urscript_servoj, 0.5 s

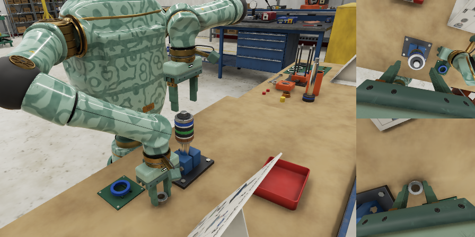R joints 94 43 -123 107 -123 68 -125, 418 -226 16, 1 0 -100, -8 -100 0, 37. L joints 106 1 -93 93 132 -105 126, 386 -72 238, 0 1 -100, 1 -100 -1, 75. Torso joints 350. Base. Camera 787 -565 510, -58 67 -46, 77 64 -4
servoj([1.6342, 0.7579, -2.1400, 1.8758, -2.1463, 1.1909, -2.1833]) # right
rq_move(169) # right
servoj([1.8446, 0.0108, -1.6266, 1.6284, 2.3116, -1.8313, 2.1941]) # left
rq_move(81) # left
set_torso([0.350])
set_base([0.000, 0.000, 0.0000])

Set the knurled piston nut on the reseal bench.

servoj([1.6420, 0.7620, -2.1397, 1.8845, -2.1437, 1.1970, -2.1848]) # right
rq_move(81) # right
servoj([1.7700, -0.0024, -1.6646, 1.6251, 2.2118, -1.7817, 2.1821]) # left
set_base([0.000, 0.000, 0.0001])
